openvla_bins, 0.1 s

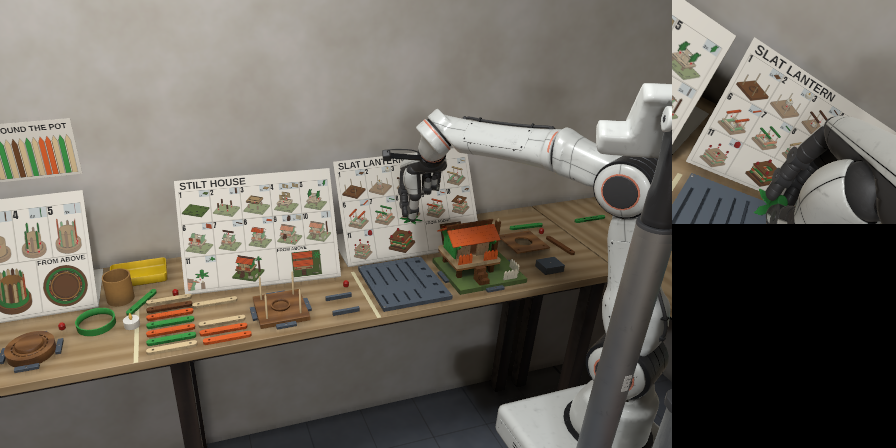R 196 -32 1496, 0 89 46, -8 -46 89, 4, tips 22 54 176, 34 77 178, 9 81 178, -14 61 79, -31 59 72. Base. Camera 871, -1 -89 -46

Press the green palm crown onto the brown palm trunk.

145 125 133 128 120 124 0 128 128 128 128 128 128 128 128 128 128 128 128 128 128 128 128 128 128
